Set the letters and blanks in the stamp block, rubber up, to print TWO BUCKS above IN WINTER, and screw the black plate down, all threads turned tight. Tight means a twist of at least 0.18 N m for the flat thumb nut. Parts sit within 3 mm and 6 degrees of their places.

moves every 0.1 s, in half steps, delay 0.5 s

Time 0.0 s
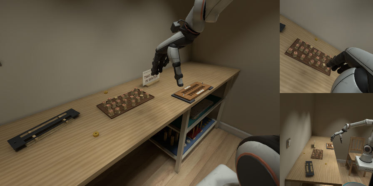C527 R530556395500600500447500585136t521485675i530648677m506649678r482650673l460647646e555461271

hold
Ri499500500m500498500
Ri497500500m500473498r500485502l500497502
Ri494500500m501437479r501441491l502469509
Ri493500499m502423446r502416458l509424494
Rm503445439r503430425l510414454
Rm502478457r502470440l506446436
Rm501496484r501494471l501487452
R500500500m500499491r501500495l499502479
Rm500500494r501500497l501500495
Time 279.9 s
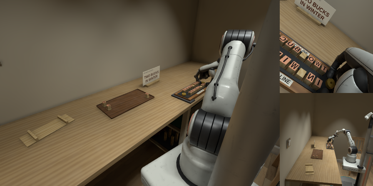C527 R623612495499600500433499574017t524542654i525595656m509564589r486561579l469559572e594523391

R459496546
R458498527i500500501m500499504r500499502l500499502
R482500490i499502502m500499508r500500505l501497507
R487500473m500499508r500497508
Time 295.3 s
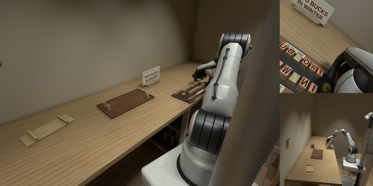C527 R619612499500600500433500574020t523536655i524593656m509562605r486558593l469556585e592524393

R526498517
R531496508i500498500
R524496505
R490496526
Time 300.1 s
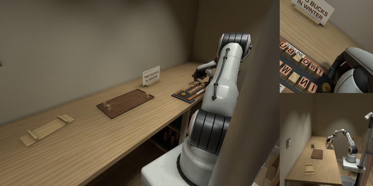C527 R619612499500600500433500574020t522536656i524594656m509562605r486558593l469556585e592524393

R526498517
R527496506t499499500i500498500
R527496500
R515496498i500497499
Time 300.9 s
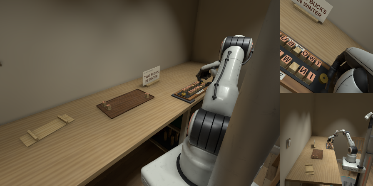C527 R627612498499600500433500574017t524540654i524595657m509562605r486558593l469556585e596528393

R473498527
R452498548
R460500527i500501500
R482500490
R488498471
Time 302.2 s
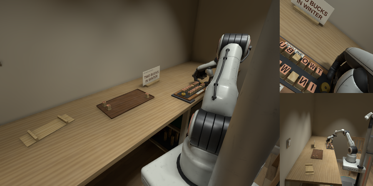C527 R619612499500600500433500574020t522536655i524593656m509562605r486558593l469556585e592524393

R498498499500468500500t498500501i500498501
R498500499497466501500t498497501i501492501
R499500497497468501500t499501500i500499500
R497500497498480499500t500509497i501493496m500500497r500500498l501500497
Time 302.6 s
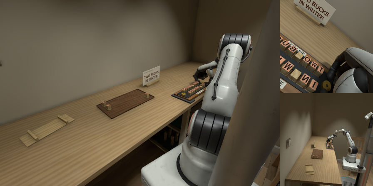C527 R621612498500600500430500571015t527541654i524593656m509562605r486558593l469556585e594526393

Rt501518493i502487493m500499495r500500496l501500496
Rt502522491i503482491r500500496
R499498497499500502500i503484493m500500495r500500496l501501496
Rm500500495r499500496
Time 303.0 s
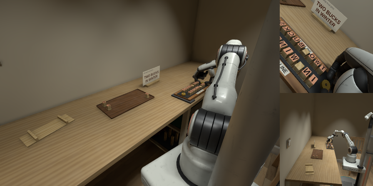C527 R621612499500600500414499551013t525542655i525591657m509562605r486558593l469556585e597539399

Rr499500496l501501497
Rm500500496r500501496l500501497
R496500499500502500500i503483491m500500496r500501496l500501497
R496500499500514500500
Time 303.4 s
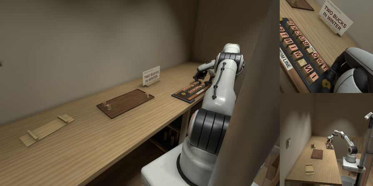C527 R621612499500600500410500544007t524545654i525586655m509561601r486558590l470556581e598545402

R497500497500528500500m500501497r500501496l500501497
R497500497500534500500
R499498497502534501500i503484492m500502498r499502498l500501498
R499498497503534499500
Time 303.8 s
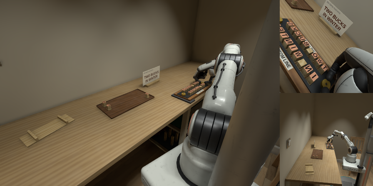C527 R622612499499600500410499544006t524546654i525587655m509561594r486558585l470558577e599545402

R499500497501534498500t506519491m500501498r499502499
R498498499501534498500
R498498499502534501500
R499498497502534501500
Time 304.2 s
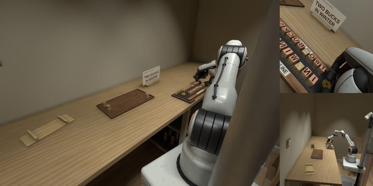C527 R621612498499600499421500561007t522546654i525586655m509562591r486559580l469559573e596532396

R499498497501536498500
R499498497501534498500
R499498497501532498500
R501498498501522498500
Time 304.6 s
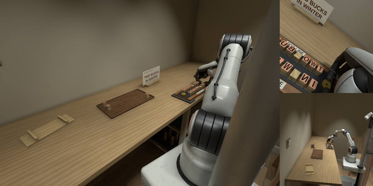C527 R622612498499600499438500579007t521546654i525586655m509564589r485561580l469559573e592522391

hold
hold
Rt507515493i502488494
Rt502505498i500496498
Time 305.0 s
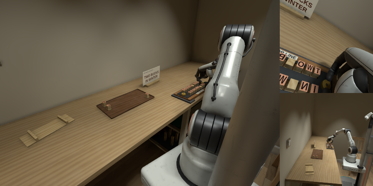C527 R622612498499600500457500590007t521546654i525586655m509564589r485561580l469559573e589516387

Rt500499500i500501500
Rt500498500
R498500499t500498500i500502500
Rt500498500i500503500
Rt500496500i499505500
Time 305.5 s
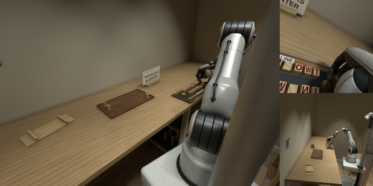C527 R622612498500600500465500594007t520546654i525586655m509564589r485561580l469559573e587514385

R499496497t500496500i500503500
R499488497t501497500m500499503r500499502l500499502
R501478498t502498500i499502501m500499508r500498506l500500504
R501468498t502493501i498507501m500497510r500498505l500499505
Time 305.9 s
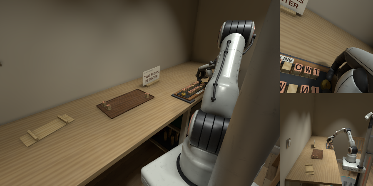C527 R622612498500600500466500594011t520543654i525589655m509564589r485561580l469559573e587514385

R500464494500502500500t501492502i498510502m500499510r500498509l501497508
R496462478500508500500t501493502i499508502m499500508l502497505
R496460459500516500500r500499506l501498504
R497450434500526500500m500501503r500500503l501500502
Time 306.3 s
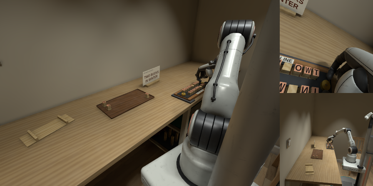C527 R622611498500600500466500594016t520540654i525592655m509563591r486560581l468559574e587513385

R498444413500534500500m500500502l501500502
R494446406500536500500r500500502l501500502
R492456405498536499500r500500501
R495458402498538499500
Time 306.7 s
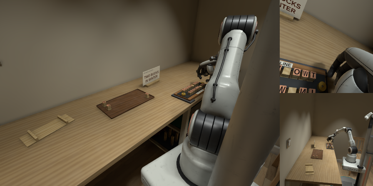C527 R622603495500600500470500595029t522532656i523602658m509562603r486557591l469556582e585510382

R495458402497538501500
R495460408496536501500
R495462415496534499500
R495472436496526499500
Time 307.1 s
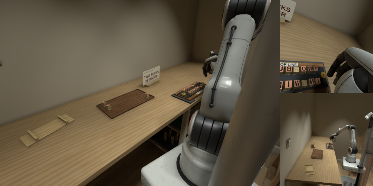C527 R621592477500600501495499600030t523531656i523602658m509562605r486557594l470556584e576496364

R498482460496516499500
R499492483
hold
R500500500
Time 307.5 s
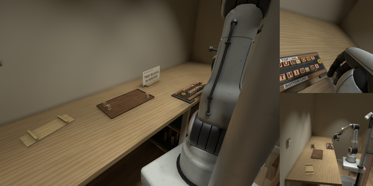C527 R620584456499600502524498597030t523531656i523602658m509562606r486557594l470556585e563488343

hold
hold
hold
hold
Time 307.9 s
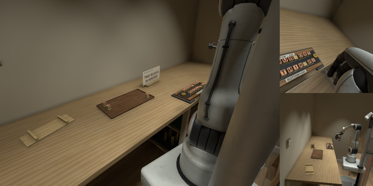C527 R620580449500600501534499594030t523531656i523602658m509562606r486557594l470556585e556487334

hold
hold
hold
hold
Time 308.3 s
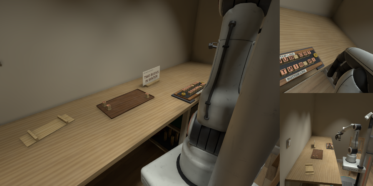C527 R620580449500600500534500594030t523531656i523602658m509562606r486557594l470556585e556487334

hold
hold
hold
hold
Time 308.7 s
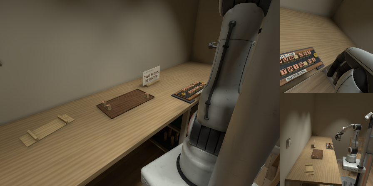C527 R620580449500600500534500594030t523531656i523602658m509562606r486557594l470556585e556487334

hold
hold
hold
hold
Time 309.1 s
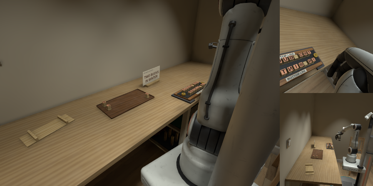C527 R620580449500600500534500594030t523531656i523602658m509562606r486557594l470556585e556487334

done
